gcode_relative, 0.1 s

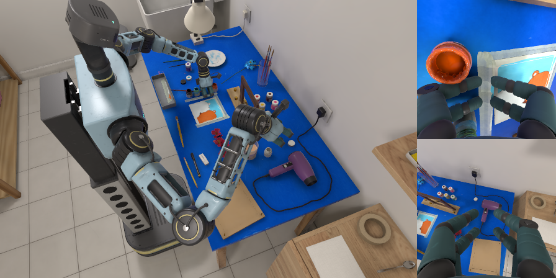R 519 -299 442, 62 17 -77, 26 -96 -1, 24, tips 19 -20 131, 19 20 131, -19 20 131, -19 -20 131. L 471 306 2, -2 -31 -95, -8 -95 31, 11, tips 19 14 109, 19 -14 108, -19 -14 108, -19 14 109. Base. Camera 161 -730 1185, 15 54 -83, 94 -34 -5

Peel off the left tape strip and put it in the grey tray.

T1 G91 G1 X0.0 Y0.0 Z0.0 A0.0 B0.0 C0.0 S23.8
T2 G91 G1 X-0.3 Y-0.2 Z3.8 A2.8 B-0.1 C0.0 S7.3
